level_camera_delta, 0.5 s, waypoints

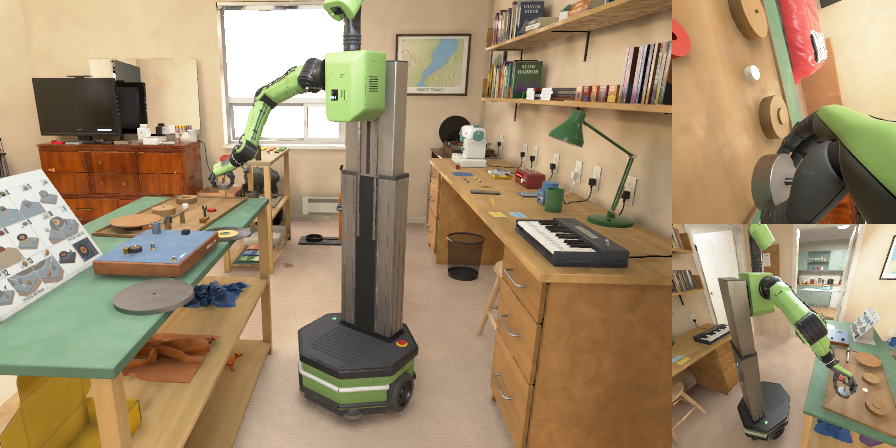R -497 388 2024, -15 79 60, -98 -4 -19, 51, tips 15 13 124, 24 80 126, 6 79 125, -10 42 56. Base. Camera 475, 0 27 96, 100 0 0

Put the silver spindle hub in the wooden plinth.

R482440481513506514485t501521497i499489499m500489498r500500500 B500500500
